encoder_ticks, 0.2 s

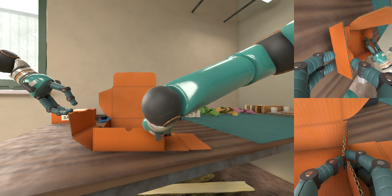R joints 114 41 -99 120 -157 94 30, 562 -36 35, 87 -5 -49, -7 -100 -3, 0, tips 0 -5 145, 12 10 145, -12 10 146. L joints 77 94 -48 92 -38 63 -91, 546 290 134, 19 -74 -64, -23 -67 71, 28, tips 0 23 146, 12 -22 147, -12 -22 147. Torso joints 368. Base. Head 0 0. Camera 180 0 164, 100 0 0, 0 -100 0
3345,2513,926,3413,262,3123,2392,0,0,-5,145,12,10,145,-12,10,146,2921,3119,1504,3089,1612,2769,1009,28,0,23,146,12,-22,147,-12,-22,147,368,0,0,2048,2049,2047

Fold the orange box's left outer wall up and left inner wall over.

3335,2497,903,3385,237,3127,2392,0,0,8,139,12,-1,142,-12,0,143,2855,3080,1514,3029,1681,2777,899,28,0,23,146,12,-22,147,-12,-22,147,367,0,0,2048,2049,2048
